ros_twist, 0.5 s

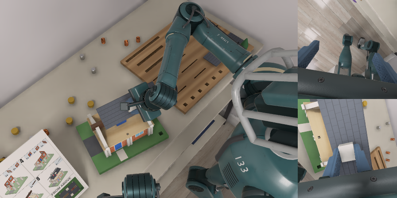R 446 -140 241, 51 -26 -82, 56 -63 54, 27. L 349 187 261, 0 0 -100, 0 -100 0, 110. Base. Camera 295 368 1114, 10 -53 -84, -98 -18 0

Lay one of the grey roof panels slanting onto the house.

right_twist: {linear: {x: 0.018, y: 0.066, z: -0.147}, angular: {x: -0.05, y: -0.06, z: -0.04}}
right_gripper: {position: 0.000}
left_twist: {linear: {x: 0.000, y: 0.000, z: 0.000}, angular: {x: 0.00, y: 0.00, z: 0.00}}
left_gripper: {position: 0.110}
cmd_vel: {linear: {x: 0.000, y: 0.000}, angular: {z: 0.000}}
